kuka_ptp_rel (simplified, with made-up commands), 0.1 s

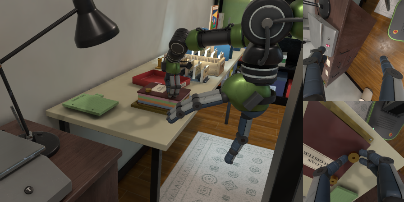R joints 28 -23 100 -31 -50 -125, 293 -367 891, -1 1 -100, -36 93 1, 26, tips 0 -22 145, 12 22 147, -12 21 146. L joints -15 -49 136 1 -91 14, 232 219 1027, 59 -1 -81, -81 0 -59, 126, tips 0 75 145, 12 -74 147, -12 -74 147. Torso joints 838. Base. Camera 306 674 1286, 6 -92 -39, -100 -8 3

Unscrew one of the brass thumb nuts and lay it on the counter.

R: PTP_REL {A1 -1.27, A2 1.89, A3 -1.36, A4 -1.40, A5 -8.63, A6 10.27}
R: GRIP(32.3)
L: PTP_REL {A1 0.07, A2 0.00, A3 0.00, A4 0.00, A5 0.00, A6 -0.07}
